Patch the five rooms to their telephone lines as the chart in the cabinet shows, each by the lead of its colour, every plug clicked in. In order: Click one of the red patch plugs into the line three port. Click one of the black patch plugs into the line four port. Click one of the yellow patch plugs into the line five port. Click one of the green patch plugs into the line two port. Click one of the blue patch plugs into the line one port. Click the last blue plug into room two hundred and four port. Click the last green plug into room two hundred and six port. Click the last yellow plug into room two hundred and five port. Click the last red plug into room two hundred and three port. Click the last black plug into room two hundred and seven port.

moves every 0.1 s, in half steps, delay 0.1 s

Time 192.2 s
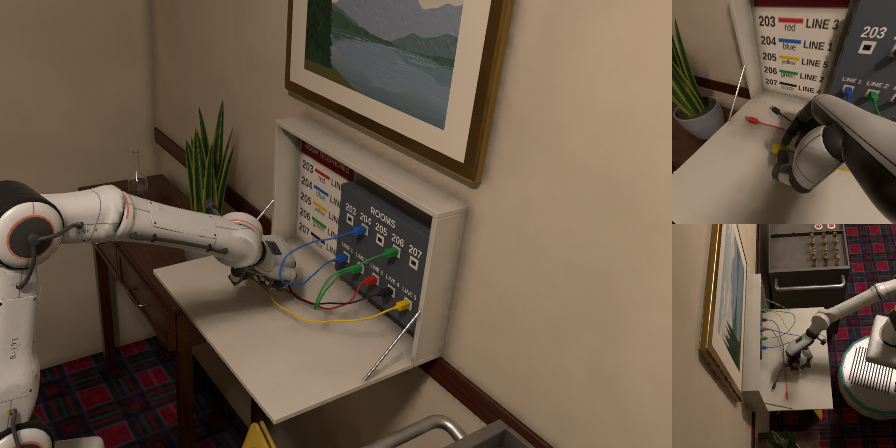C527 R465696571466584542578500563000t524549654i526579657m509562598r486557587l470557578e396607451

Rt501509496i502491495m500500496r500501496l500501497
R500496496m500500496r499501496l500501497
R500482496500502500500m500500496r499501496l500501497
R500464494500504500500m500501496l500501497
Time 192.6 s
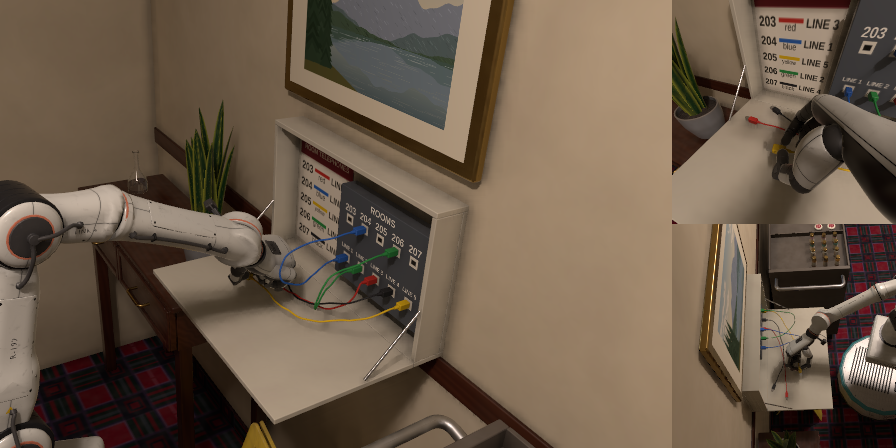C527 R465695571466584542578500563000t524549655i526579657m509562593r486558583l470558575e396607451

R499448486500510500500t502510496r500502498
R498438478500516500500t502512495i502489494m500502498l500501499
R496436470500524498500t502514494i502487493r500502499
R495438463500532498500t502516492i503485491r499502499
